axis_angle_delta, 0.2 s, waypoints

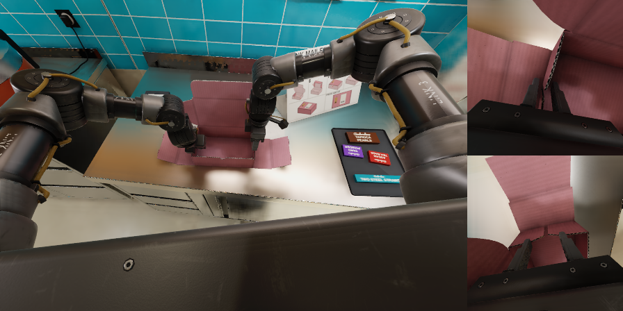R 502 -134 86, 1 0 -100, -99 16 -1, 55. L 541 109 26, 35 -5 -93, -16 -99 -1, 25. Base. Camera 115 -7 654, 50 -5 -86, -11 -99 0

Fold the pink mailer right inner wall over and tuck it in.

right position: 0.0 0.0 -0.5; rotation: 0.07 0.97 0.25 0.5; gripper: 5.6
left position: 0.4 -0.2 -0.8; rotation: -0.62 -0.19 0.76 0.7; gripper: 0.0
base: 0.0 0.0 0.0
